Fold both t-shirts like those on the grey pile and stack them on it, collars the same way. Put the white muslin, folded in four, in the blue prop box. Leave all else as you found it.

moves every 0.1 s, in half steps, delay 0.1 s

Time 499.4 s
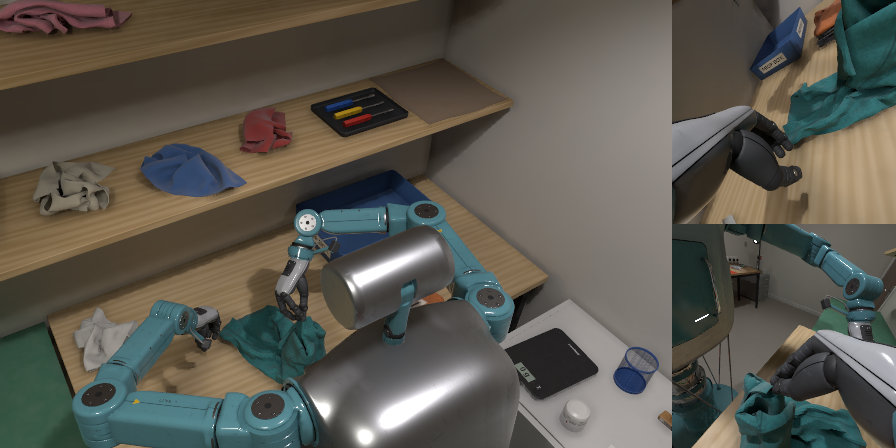C540 R489776492531588464424500435000t512542624i521547624m503550626e561730525 L432800490500600500467500406024t515473624i521433625m504433626e407737399

hold
hold
hold
hold
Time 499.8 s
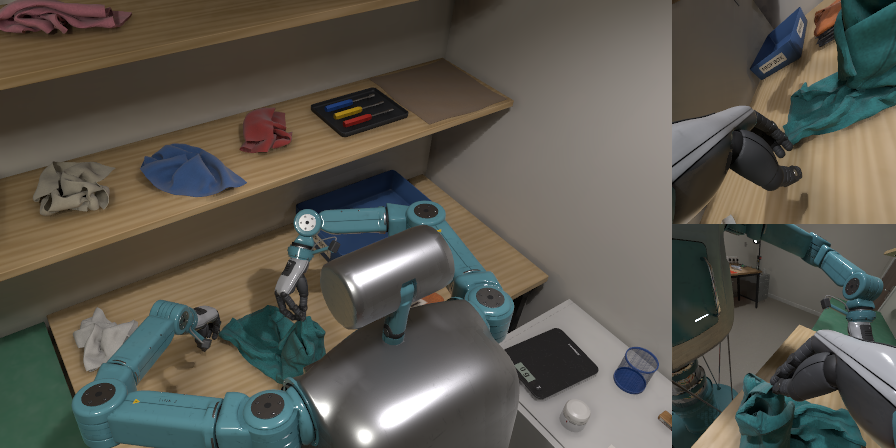C540 R489776492531588464424500435000t512542624i521547624m503550626e561730525 L432800490500600500467500406024t515473624i521433625m504433626e407737399

hold
R500498500 L500498500
Re501504503 Le498506499
Re501508506 Le495512497
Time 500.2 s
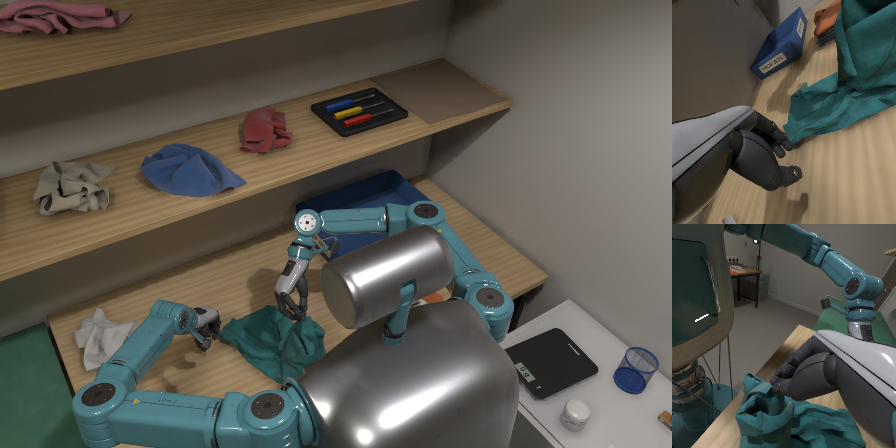C540 R489776492531588464424500435000t512542624i521547624m503550626e561730525 L432800490500600500467500406024t515473624i521433625m504433626e407737399

Re502512508 Le494514499
R500498500e502514508 Le494516499
Re502516508 L500498500e492520497
Re501518510 Le492522497
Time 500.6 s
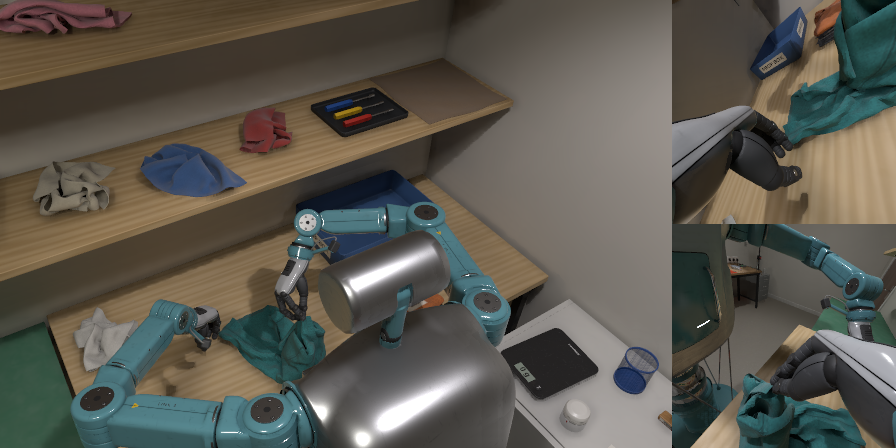C540 R489776492531588464424500435000t512542624i521547624m503550626e561732526 L432800490500600500467500406024t515473624i521433625m504433626e406740399

R500498500e500518512 L500498500e491524499
Re500520512 Le491526499
Re500522512 Le491526499
Re500522512 Le491526499
